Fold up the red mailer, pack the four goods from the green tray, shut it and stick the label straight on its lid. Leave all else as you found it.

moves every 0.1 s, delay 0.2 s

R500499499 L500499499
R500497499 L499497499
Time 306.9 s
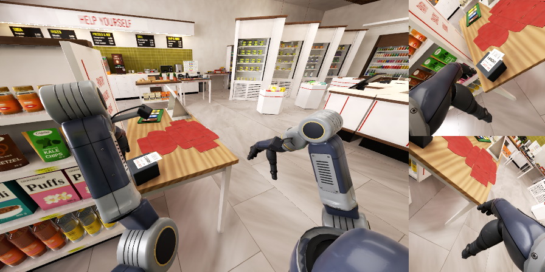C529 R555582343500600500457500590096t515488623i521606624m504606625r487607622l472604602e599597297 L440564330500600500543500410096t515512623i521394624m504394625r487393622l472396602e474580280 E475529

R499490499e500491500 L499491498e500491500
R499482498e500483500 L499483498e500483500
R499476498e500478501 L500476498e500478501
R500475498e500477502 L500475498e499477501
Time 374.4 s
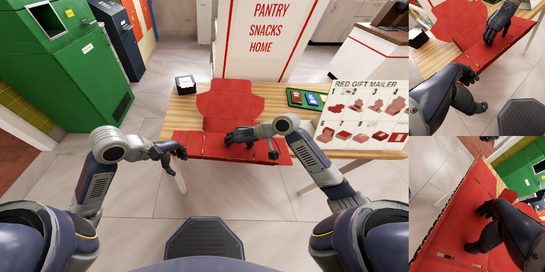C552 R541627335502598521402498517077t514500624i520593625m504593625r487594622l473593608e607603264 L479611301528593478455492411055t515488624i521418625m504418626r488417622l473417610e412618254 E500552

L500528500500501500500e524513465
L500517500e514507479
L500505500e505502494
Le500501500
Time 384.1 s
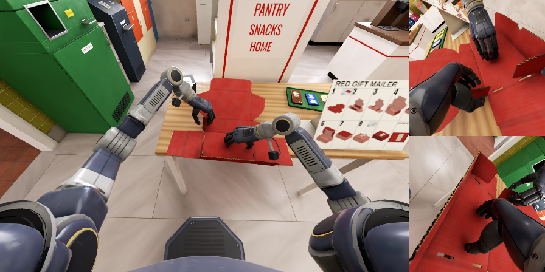C552 R541627335502598521402498517077t514501624i520593625m504593625r487594622l473593608e607603264 L501613359502600492400502503029t515474624i521430625m504429625r488432622l472430609e433585307 E500552

L500500500500500501500t500499501i500507500m500508500r500506500l500505500
Lt500498501i500504500m500505500l500504500
Lt500494500i500504500m500505500r500505500l500505500
Lt499496500i500504500m500505500l500504500
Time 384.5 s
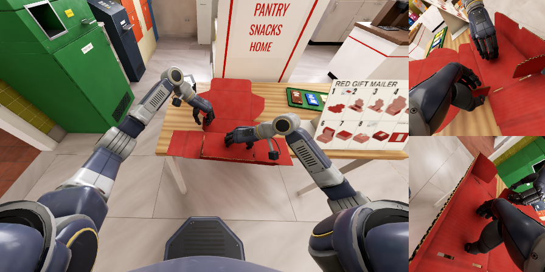C552 R541627335502598521402498517077t514501624i520593625m504593625r487594622l473593608e607603264 L501613359501600492400501503019t516471624i521437625m504437625r488439622l472436609e433585307 E500552

Lt499496500m500505500r500506500l500505500
Lt500496500i500504500m500505500r500506500l500505500
Lt500496500i500504500m500505500r500506500l500505500
Lt500495500i500504500m500505500l500505500
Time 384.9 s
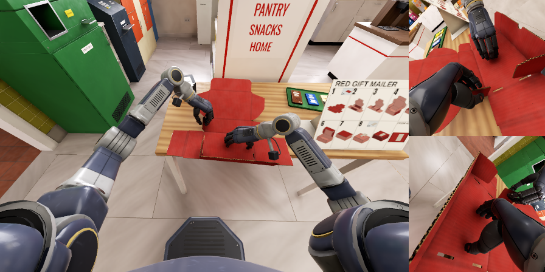C552 R541627335502598521402498517077t514501624i520593625m504593625r487594622l473593608e607603264 L501613359501600492400501503009t515466624i521441625m504443625r488445622l472442609e433585307 E500552

Lt500501500i500504500m500505500r500501499
Li500504500
Li500505500m500501499
Lt501493498i500501499m500501499l500503500
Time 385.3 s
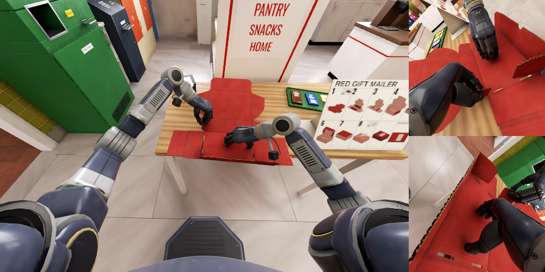C552 R541627335502598521402498517077t514501624i520593625m504593625r487594622l473593608e607603264 L501613359501600493400501503004t515466625i521446625m504448626r488446622l472447609e433585307 E500552

Lt501486496i500502498m500502499
Lt502482495i500503498m500503499r500502499
Lm500505498
Lt501487496i499504499m501506497r500504498
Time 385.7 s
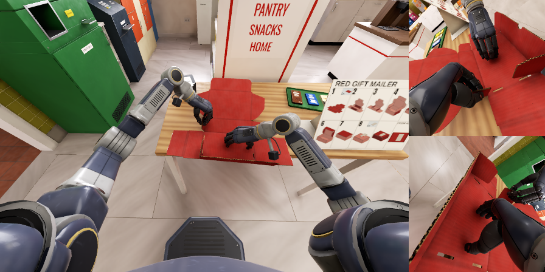C552 R541627335502598521402498517077t514501624i520593625m504593625r487594622l473593608e607603264 L501613359501600493400501503000t515462624i521449624m504447626r487445622l472449610e433585307 E500552

L499500498m501507497
L500501492502498501500i499504498e492504496
L501503486503497501500e487508492
L502505482505495501500
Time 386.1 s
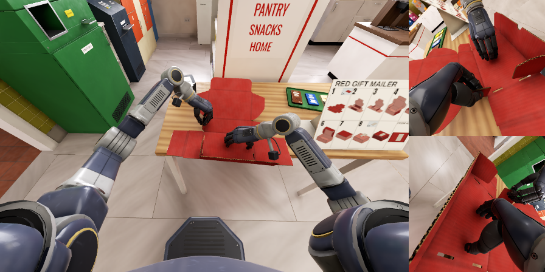C552 R541627335502598521402498517077t514501624i520593625m504593625r487594622l473593608e607603264 L501613358500600494400501502000t515462624i520449624m504447626r487446622l472450609e431585306 E500552

L502508481507494500500r501502499l502501499
L501511481507494500500
L501513482507493501500m500505497l507502499
L501517482506493502500
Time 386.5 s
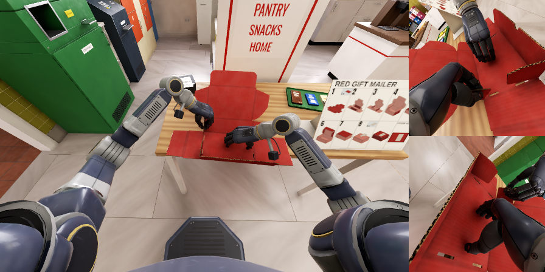C552 R541627335502598521402498517077t514501624i520594625m504593625r487594622l473593608e607603264 L503614351501600507400501495000t514463624i520449624m504448626r488446621l468449609e425592301 E500552

L501520484505493502500r500501500l510502499
L501517489505493501500r500500501l506504498
L500515493504495500500l501502499
L500514496502497500500r500501500l498501499
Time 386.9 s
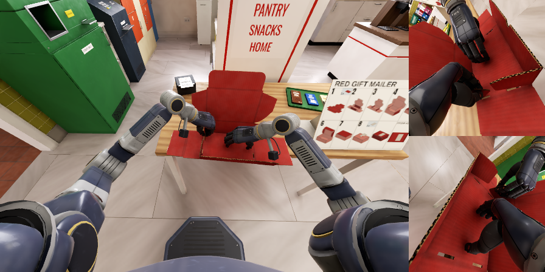C552 R541627335502598521402498517077t514501624i520594625m504593625r487594622l473593608e607603264 L504620345498598518401500486000t514463624i520449624m504449625r488446621l475447609e422600294 E500552

L499513499r500502499l496500500
L499514501
L499516501
L499516501t503487495l500502500
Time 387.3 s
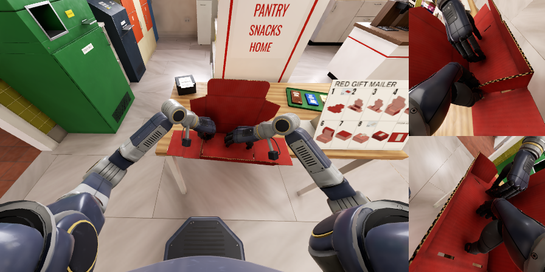C552 R541627335502598521402498517077t514501624i520593625m504593625r487594622l473593608e607603264 L505625344497598521401501484000t514462624i520449624m504448625r488447621l472447609e422603291 E500552

L499515500
hold
hold
R501490499499501498500
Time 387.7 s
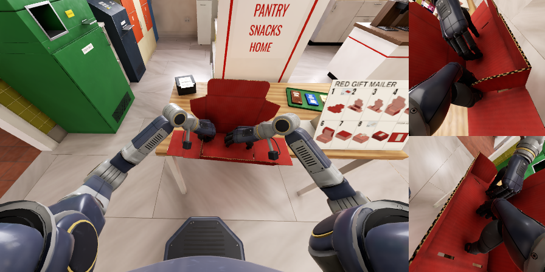C552 R541628335502598521402498517077t514501624i520593625m504593625r487594622l473593608e607603265 L505627345498598521401501484000t514462624i520449624m504449625r488447621l472448610e423605290 E500552

R504475499498503499500
R510474498496508501500m500501500
R517484497494513502500t500499500
R521491497492515503500i500501500
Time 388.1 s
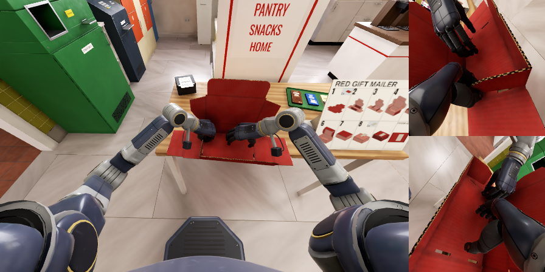C552 R543620334503598517403499523076t515501624i521593625m504593625r487594622l473593608e609600266 L505627344498598521401501484000t514463624i520449624m504449625r488447621l472448610e423605289 E500552

R522494497492515503500t500498500m500501500
R522495498492516503500e507496489
R522495497491516503500r500501500
R523494497491516503500
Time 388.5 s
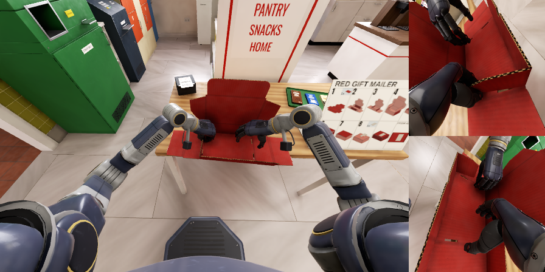C552 R553617333501600505411499546079t515500624i521594625m504594625r487594622l473593608e611599261 L505627344497598521401501484000t514463624i520449624m504449625r488447621l472448610e422605289 E500552

R523494497492516503500
R522495498492516504500
R522496498492515504500i500501500m500501500l499503499
R522497498493515505500
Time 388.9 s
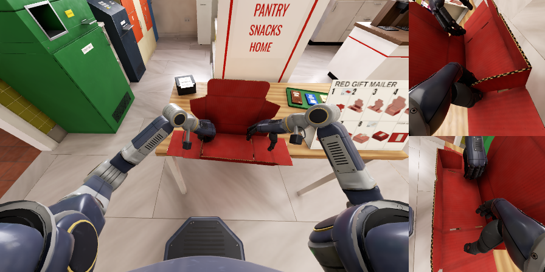C552 R563615331495600492425501566079t515499624i521594625m504594625r487595622l473593608e613599257 L505628344497598521401501484000t514463624i520449624m504449625r488447621l472448610e422605289 E500552

R522498499494515506500
R521500500494515507500e502502489
R521501501495515508500t500499500r500501500e501502489
R521501502496515509500
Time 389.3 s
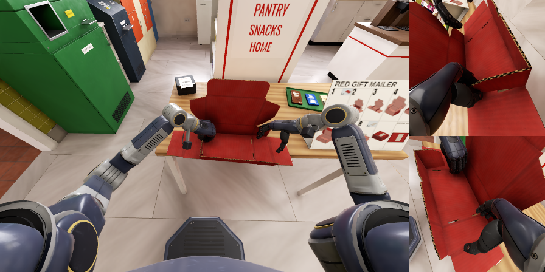C552 R572614330483597485442503581080t515499624i521595625m504595625r487595622l472596607e614599252 L504627344497598521401501484000t514463624i520449623m504449625r488447621l472448610e422605289 E500552

R520502502496515510500i500501500m500501500
R520503502496515510500
R520503502496514509500
R520502502497514509500
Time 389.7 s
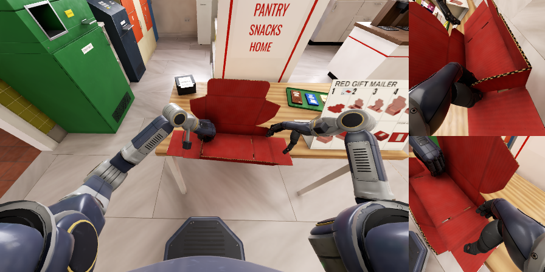C552 R581614331465592485462501593082t515498624i521595625m504595625r487596622l472596606e612602247 L504627344497598521401501484000t514463624i520449623m504449625r488447621l472448610e422605289 E500552

R519502502497515510500t500499500r500501500l500501500
R517503504497515510500
R512503507497515509500
R500502516498515508500e495505500
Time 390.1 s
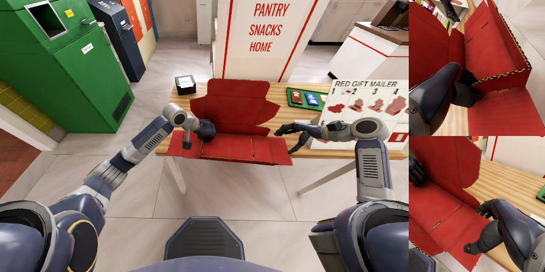C552 R589615333448585490484502599083t515498624i521595625m504596625r487596622l472596607e610605244 L504627344497598521401501484000t514463624i520449623m504449625r488447621l472448610e422605289 E500552

R488503524499515508500e493507504
R477502523500512506500e490509506
R472501517501509504500e489510505
R468500509501505502500e490509503
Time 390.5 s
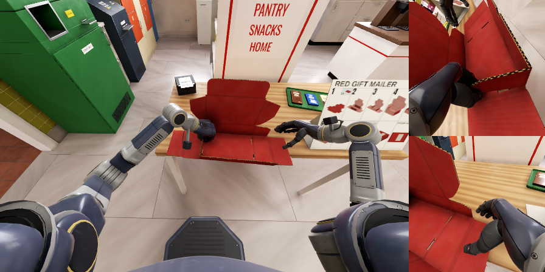C552 R585616342437578500505503600083t515497624i521595625m504596625r487597622l472596607e607608245 L504627344497598521401501484000t514463624i520449623m504449625r488447621l472448610e422605289 E500552

R469500503e492507502
R481500500
R493500499
hold
